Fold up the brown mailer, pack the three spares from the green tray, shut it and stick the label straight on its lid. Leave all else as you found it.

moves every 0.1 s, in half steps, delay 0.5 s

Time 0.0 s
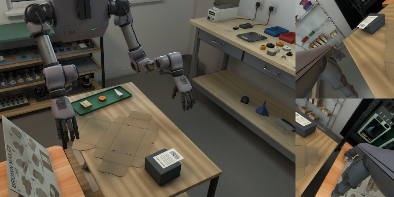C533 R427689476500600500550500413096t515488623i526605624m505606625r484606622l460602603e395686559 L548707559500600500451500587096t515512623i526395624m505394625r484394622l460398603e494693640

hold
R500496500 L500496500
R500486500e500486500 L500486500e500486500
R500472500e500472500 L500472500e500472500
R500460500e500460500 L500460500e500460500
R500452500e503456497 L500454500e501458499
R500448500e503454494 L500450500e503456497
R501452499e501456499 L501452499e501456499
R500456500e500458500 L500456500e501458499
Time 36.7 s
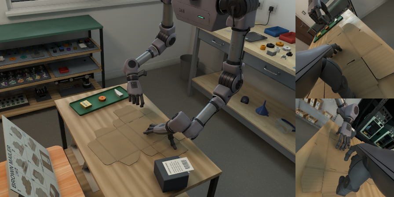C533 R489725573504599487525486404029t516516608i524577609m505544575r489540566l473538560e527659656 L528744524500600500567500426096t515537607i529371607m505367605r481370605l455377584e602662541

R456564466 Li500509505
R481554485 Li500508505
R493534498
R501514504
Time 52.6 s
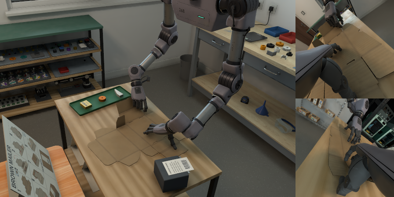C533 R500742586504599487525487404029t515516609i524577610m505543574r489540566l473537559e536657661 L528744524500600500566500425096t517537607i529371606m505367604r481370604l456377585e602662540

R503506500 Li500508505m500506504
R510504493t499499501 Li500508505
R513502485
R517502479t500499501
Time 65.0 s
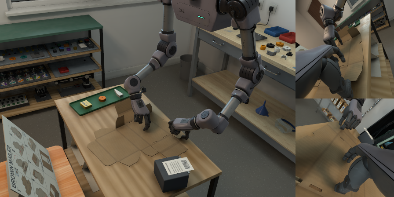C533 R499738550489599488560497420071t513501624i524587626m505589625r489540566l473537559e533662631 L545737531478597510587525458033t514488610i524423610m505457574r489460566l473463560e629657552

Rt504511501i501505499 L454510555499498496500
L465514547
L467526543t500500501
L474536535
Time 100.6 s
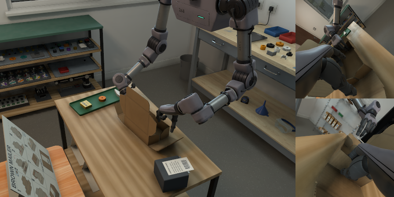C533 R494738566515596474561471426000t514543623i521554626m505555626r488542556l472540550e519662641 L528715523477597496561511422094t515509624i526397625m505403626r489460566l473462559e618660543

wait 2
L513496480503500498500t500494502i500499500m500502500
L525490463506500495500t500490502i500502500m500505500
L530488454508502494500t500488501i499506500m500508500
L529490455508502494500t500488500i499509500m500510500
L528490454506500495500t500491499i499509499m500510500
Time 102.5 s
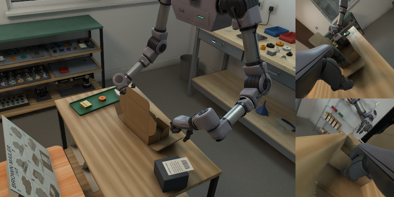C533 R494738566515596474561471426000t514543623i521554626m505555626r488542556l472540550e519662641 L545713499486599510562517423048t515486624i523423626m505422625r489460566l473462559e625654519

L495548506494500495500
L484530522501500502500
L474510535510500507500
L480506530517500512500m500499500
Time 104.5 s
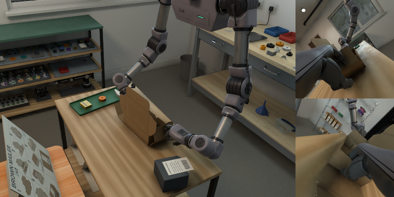C533 R494738566515596474561471426000t514543623i521554626m505555626r488542556l472540551e519662641 L535726511463582544552557436044t515483624i523425625m505424626r489460566l473462560e605659521

L475504537492500493500
L482504526483500485500
L488506517475500481500
L492508513468500481500i500501500
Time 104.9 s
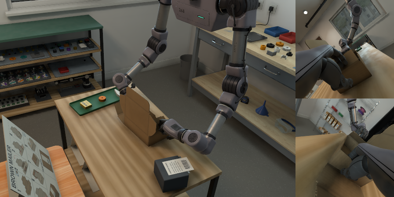C533 R494738566515596475561471426000t514543623i521554626m505555626r488542556l472540550e519662641 L528724521462580547550560438044t515483624i523424625m505424625r489460566l473462560e602661528

L496510511467500483500t500498500
L497510510472498489500t500495500m500502500
L499508508478498497500t500491499i500503500m500504499r500500498l500500498
L500508507480498500500r500500497
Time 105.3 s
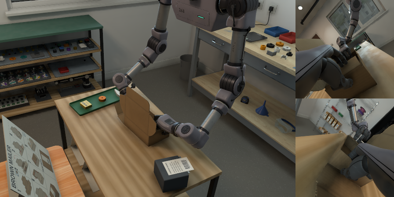C533 R494738566515596475561471426000t514543623i521554626m505555626r488542556l472540550e519662641 L523725527468586539554551433046t515484624i523423625m505423625r489460566l473462560e603662534

L500510507480500500500r500500497l500500497
L499512508473498501500r500500497
L498518511468496504500t501493500i500501500r500500497l500500498
L500520513466496508500t501495500i500499500m500499500r500500497l500500498
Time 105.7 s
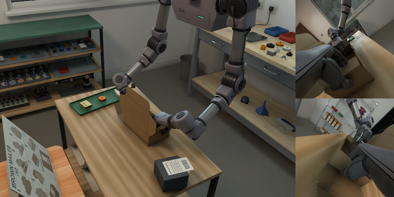C533 R494738566515596474561471426000t514543623i521554626m505555626r488542556l472540550e519662641 L522727528477596519559529425046t515485624i523424625m505424625r489460566l473462560e606662541

L500520510470496510500t501496500m500498501r500499498l500499498
L502514506482496506500t501496500i500498500r500499500l500499499
Lt501496500r500500501l500500501
Lt502497500m500499500r500500502
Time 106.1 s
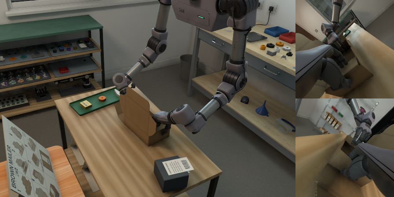C533 R494738566515596475561471426000t514543623i521554626m505555626r488542556l472540550e519662641 L522728529477597500560515422042t515483624i523426625m505427624r489460562l473462556e609662548

L500502503r500500502l500500502
L501502502501502502500t502493499i500501500m500501499r500500502
L503504500501502504500t502482497i499507499m500506498r500500501
L506504498502502506500t502481497m500507498r500500499l500500499
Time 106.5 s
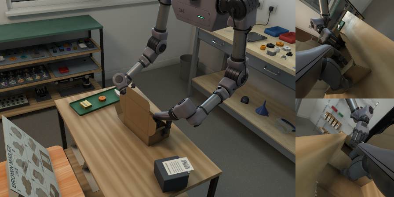C533 R494738566515596475561471426000t514543623i521554626m505555626r488542556l472540551e519662641 L522731529472595483562504422045t514485624i523424625m505425625r488459560l473462554e612661554

L508504497502502506500t502480497i499508499m500506499
L508504497502502509500t502480496i499508499m500505499r500500498
L506506498502502509500t502480496i499509499m500505500l500500499
L504506499503502508500t503480495i499509498m500505499
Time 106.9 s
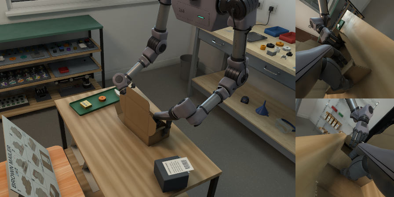C533 R494738566515596474561471426000t514543623i521554626m505555626r488542556l472540550e519662641 L522731529471594483562504421045t515485624i523424625m505425625r489459563l473462557e613661554

L504504499503502508500t503480495i499509498m500505499r500499499l500499499
L504504499502504509500t503479495i499508498m500505499
L504506499502504509500t503479494i499508498m500505499
L504506499502502509500t504478493i499508498m500505499r500500499l500500499
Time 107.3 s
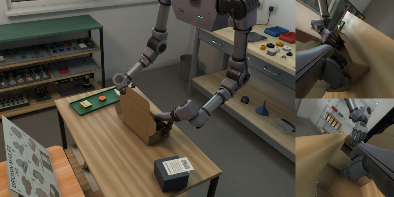C533 R494738566515596475561471426000t514543623i521554626m505555626r488542556l472540550e519662641 L523732528466593483561508421030t514477624i522431625m505434623r489459561l473462555e615661553

L504506499503502508500t504478493i499508498m500505499
L506506498503502508500t504478493i499510498m500507498
L506506498502502509500t504477493i499511497m500509497r500500499
L508506497500502507500t505477492i499514496m500512495l500500499
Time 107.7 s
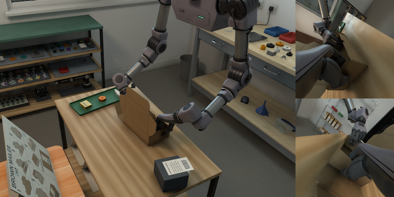C533 R494738566515596475561471426000t514543623i521554626m505555626r488542556l472540550e519662641 L524732527461591485558512420017t514471623i522437624m505440622r488458560l473461554e616661551

L508508497500504507500t505476491i499515495m500513494
L508508494502504506500t505476490i499517494m500515493
L506508495501502504500t505476490i499518493m500516492r500499499
hold
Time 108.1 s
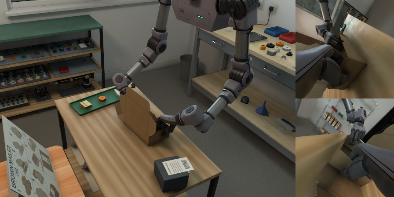C533 R494738566515596475561471426000t514543623i521554626m505555626r488542556l472540550e519662641 L525732526455588486557516419013t514466622i522437625m505439623r488458559l473461553e617660551

L506506498500500500500t506475490i498519493m500518491l500499499
hold
Lt507473488i498520492m500519490r500500499
L506510498
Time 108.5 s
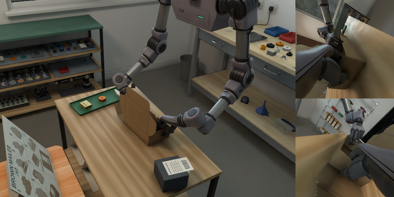C533 R494738566515596474561471426000t514543623i521554626m505555626r488542556l472540551e519662641 L525732525451586488554519418011t514464622i522437625m505439624r488458558l473461553e617660550

L506512498t507472487i498521492m500520489
L506514498
L504518499
L504520499m500520488l500500499
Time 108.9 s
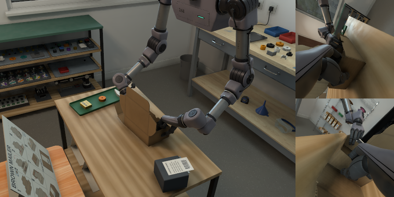C533 R494738566515596474561471426000t514543623i521554626m505555626r488542556l472540551e519662641 L525732525450586488554520418011t514464622i522437625m505439624r488457557l472460552e617660550

L504520499t506470485i499518493m500516493
L503524500
L503524500
L501526504
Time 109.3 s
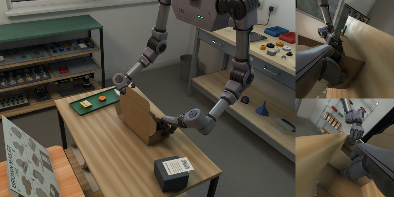C533 R494738566515596474561471426000t514543623i521554626m505555626r488542556l472540551e519662641 L526733525450586487554520418008t513462622i522439625m505440624r488457556l472460552e617660550

L501526504
L499526506
hold
hold
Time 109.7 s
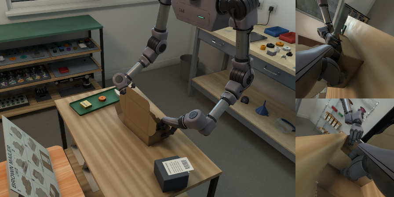C533 R494738566515596475561471426000t514543623i521554626m505555626r488542556l472540550e519662641 L526734524450586487554520418002t511458620i522441624m505440624r488457556l472460551e617660549

L499526506t507481492i499512495m500512494r500499499
L499530506t507489496i499508497m500508496l500499500
L499532506t506493499i500505498m500506498
L501528504t506496500i500503499m500504499
L501530504t505497500i500502500m500503500
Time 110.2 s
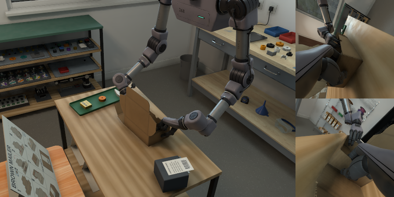C533 R494738566515596475561471426000t514543623i521554626m505555626r488542556l472540550e519662641 L526734524449585487554520418002t510458619i522441624m505440624r488457556l472460551e617660549

L502530503t504497500i500501500m500501500
L504530502t503497500i500499500
L504532502t502497500
Lt502496499i500501500m500502500
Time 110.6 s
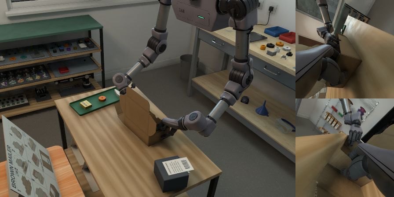C533 R494738566515596474561471426000t514543623i521554626m505555626r488542556l472540550e519662641 L526735525449585487554520418005t512461621i521442624m505441623r488456555l472459551e616661549

hold
Lt501496499m500501500r500501501
Lt501497499
Ll500501500
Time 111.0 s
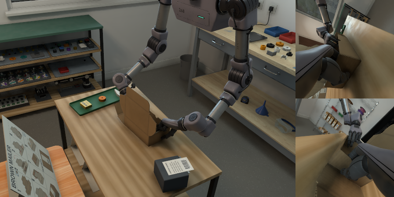C533 R494738566515596474561471426000t514543623i521554626m505555626r488542556l472540550e519662641 L525736525448585487554520418008t514464623i522441624m505441624r488456555l472459551e616661549

R505518504t502514495i499491497m500493496 Lt501498500r500500501
R505516504t500499500i500499500m500499500 L504528502t500499500r500500501l500499500
R505512504i500501500m500501500 L504526502t500501500i500499500m500499500r500500501l500499500
R505510504t500499500 Lr500500501
R504506505t500499500i500500499m500500499 Lt500501500i500498500m500498500r500500501
R504504505t500498500i500500499m500500499 Lt500501500i500498500m500498500r500500501
R502502503t501494500i500505499m500504499r500500501 Lt500505500i500495500m500495500
Rt501488500i501510499m500508499r500498505l500499502 Lt501510501i501490501m500490501r500503504l500502504
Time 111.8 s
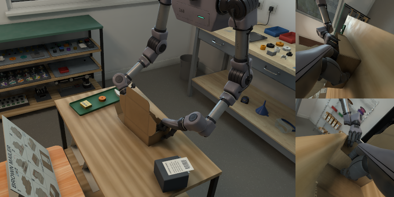C533 R494738566515596475561471426000t514542623i521555626m505557626r488542556l472540550e519662641 L525736525448585487554520418008t514464623i521442624m505441624r488456555l472459551e616661550

Rt502484501i501511500m500509500r500497506l501498506 Lt501513501i501487501m500488501r500503509l500501504
Rt502479501i501510500m500509500r500498506 Lt501512501i501489501m500489501r500502508l501502506
Rt502475501i501509500m500509500r500500505l500499509 Lr500501508l500502505
Rt501471501i501508500m500509500l500500505 Lt500504500i500497500r500500512
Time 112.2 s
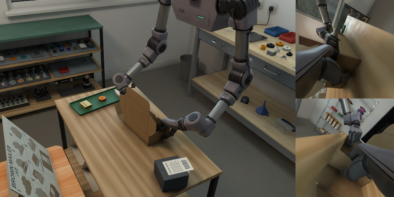C533 R494738566516596476561471426001t513541623i521556626m505558626r488542556l472540551e519662641 L525736525448585487554520418011t514466623i522440624m505439624r488456555l472459551e616661550

Rt501471501r500500502l500500502 Lr500500513
Rt500474501r500500501 Ll500500501
R497492512502502503500t499477501r500500501 L497518510r500498510
R495460516507504510500 L498500514500500497500r500497509
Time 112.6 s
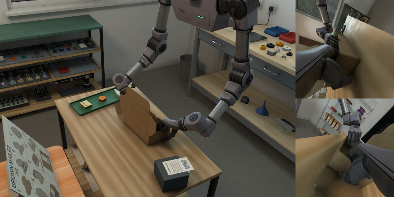C533 R495738565517596476560470426022t515532622i522569625m505569625r489540563l473538556e519662640 L526736524448585487554521418039t515480624i523426625m505425625r489459559l473461556e616661549

R493432518510506513500t498488500 L499484516r500498507
R493418513508508514500t499510501 L501466504r500498505
R482428519507506510500t499517502 L499446498498498491500r500501496
R468444537507502502500t500516501 L498426507499494478500r500501494
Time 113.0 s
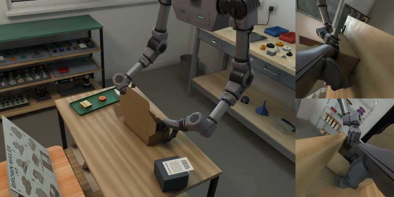C533 R495737565517596476560471425045t518516622i523576625m505577625r489540565l473538560e520662641 L527736524448585488554521418043t515482624i523424625m505424625r489461566l473462559e616661549

R457454553506500498500 L486426531498490474500r500501494
R452460559506500498500 L470452563498490474500r500500495
R452470562505500496500 L466498571499494478500
R451476565505500496500 L470540560498496484500
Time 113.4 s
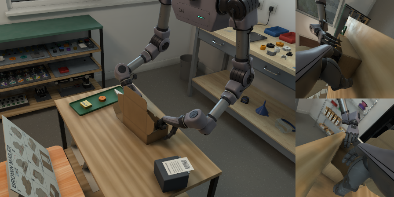C533 R492722569506598482558482421056t515505624i523576625m505577625r489540566l473537560e524661651 L526731526449585487554520418043t515482624i523424625m505424625r489458575l473462559e620660551

R452494562502500496500 L484574535498498491500
R453514564498500494500 L494594515
R452528562494500495500 L500582503
R452532562494500495500 L502556499
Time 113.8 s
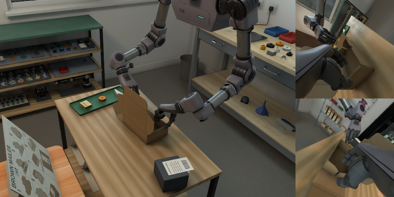C533 R485713578506599486558485420044t515517624i523576625m505577625r489540566l473537560e517658659 L524719532464592483561509421043t515482624i523424625m505424625r489460568l473462559e619659558

R464526548496500498500 L503532500
R482516526 L503526500
L503530498
Lt501500501i500498501
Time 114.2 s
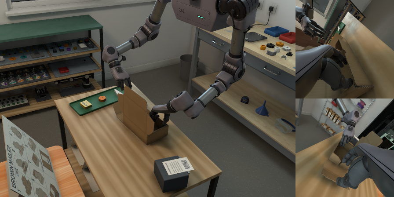C533 R473712594510599486557483420044t515517624i523576625m505577625r489540566l473537560e505651670 L520735541472594482563504423043t515482624i523424625m505424625r489459566l473462559e609660564

hold
Li500498502
hold
Lt502500501
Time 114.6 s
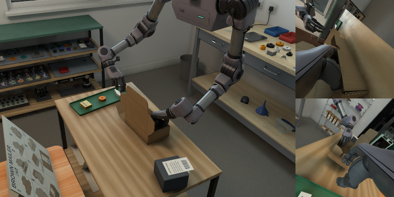C533 R467716602512598483557480421044t515517624i523576625m505577625r489540566l473537560e503649672 L520738541472594482564504423044t514483624i523425624m505424625r489459566l473462559e609660563

R500498500
Li500497501
hold
R498498501
hold
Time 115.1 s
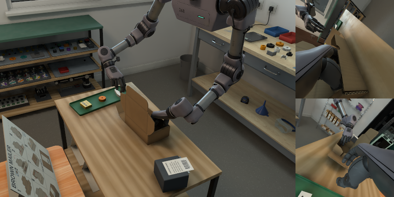C533 R467716602512598484557480420044t515517624i523576625m505577625r489540566l473537560e503649672 L520738541472594482564505423043t514482624i523425625m505424625r489459566l473462559e609660563

Lt503501501i500497502
hold
hold
Lt503501501i500496501
Li500495501
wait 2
R513522518505504504500
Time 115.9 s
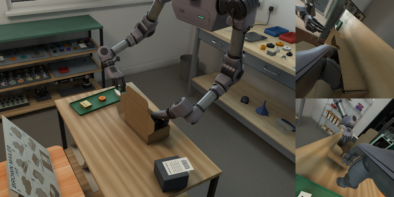C533 R467716601512598484557480420044t515517624i523576625m505577625r489540566l473537560e503649672 L520738541472594483563505423043t514482625i523425626m505424625r489459566l473462559e609660563

R525546529510508507500 Lt503502501i500495501
R524566522512506506500 Li500495500
R513570500509504506500 Lt503503500
R516546475500502500500 Lt504503500
R525516463488500494500 Li500495501
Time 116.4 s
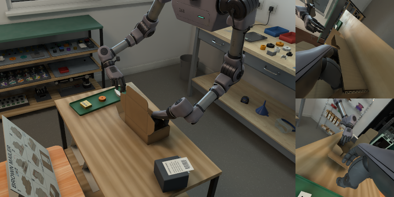C533 R468718603510598485557482420044t515517624i523576625m505577625r489540566l473537560e504649673 L520738541472594483563505423043t515482625i523424626m505424625r489459566l473462559e609660563

R519500473482500489500
R513500485479500486500 Lt504503501
R506500491478500487500 L503530500
R507500490476500485500
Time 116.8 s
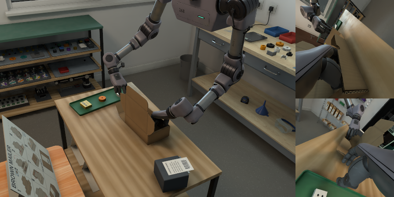C533 R472731603508599490554487417044t515517624i523576625m505576625r489540566l473537560e508652669 L520738541472594482564504423043t515482624i523424625m505424625r489459566l473462559e609660563

R510494487479500486500 Li501494501
R512488483483500488500
R513486480483500488500
R514486479483500488500
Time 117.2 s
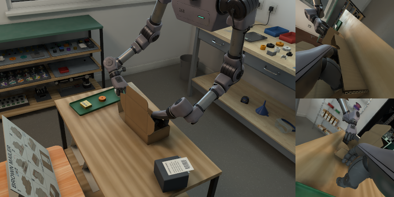C533 R476731598516595475552470420044t515517624i523576625m505576625r489540566l473537560e509654664 L520738541472594482563504423043t515482624i523424625m505424625r489459566l473462559e609660563

R521486471483500491500 Li501494502
R528486461486500491500 Lt504504501
R530490454490500493500 Li501493502
R529494455494500495500
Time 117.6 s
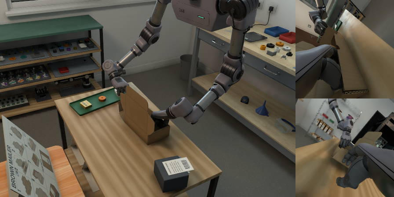C533 R479728594526589461548453426044t515517624i523576625m505576625r489540566l473537560e509656660 L520738541472594482563504423043t515482624i523424625m505424625r489459566l473462559e609660563

R527496457496500498500 Lt505504501
R530496457496500498500i500502501 Li501492501
R530496457
R530498457500500500500i500502501 Li501491501
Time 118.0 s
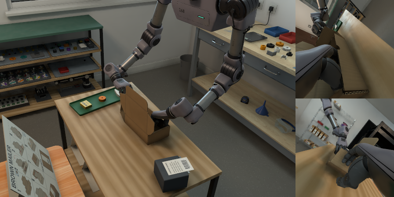C533 R484725586532582452545443431044t515517624i523576625m505576625r489540566l473537560e511658656 L520738541472594483563505423043t515483624i523425625m505424625r489459566l473462559e609660563

R528498461504500502500i500501500
R525500466509500506500m500499500
R519504475518500511500
R513508485526500518500 Li501491501
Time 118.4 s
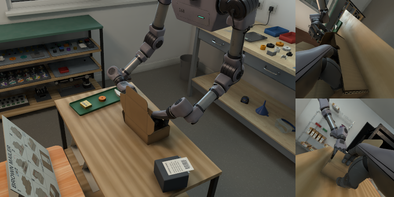C533 R490724576533580450544440433044t515517624i523576626m505577625r489540566l473537560e516660651 L520738541472594483563505423043t515482624i523425625m505424625r489459566l473462559e609660563

R508510491528500524500i500499500
R506510495525500526500m500501501 Lt505505501
R506508498518502524500
R504506499511502522500
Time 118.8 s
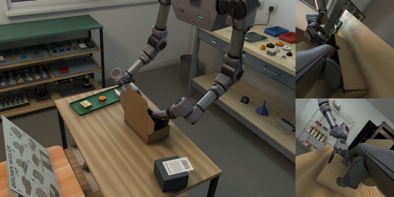C533 R496724569530585456546447429044t515517624i523577626m505576625r489540566l473537560e521661648 L520738541472594482563505423043t515482624i523424625m505424625r489459566l473462559e609660563

R504506499507502520500
R504508499507502520500 Lt505506501i501491501
R507512500508502527500
R507516500508504534500
